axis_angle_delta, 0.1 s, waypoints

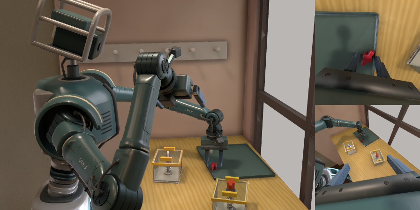R 356 -194 428, 38 70 -61, 91 -40 11, 110. L 538 299 28, 0 0 -100, -99 13 0, 44. Base. Camera 270 -1183 684, 2 97 -25, 100 -3 -2

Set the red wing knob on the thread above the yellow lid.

right position: 0.0 0.0 -0.1
left position: 0.0 0.0 0.1; rotation: -0.03 -0.12 -0.99 0.5; gripper: 2.0
base: 0.0 0.0 0.0
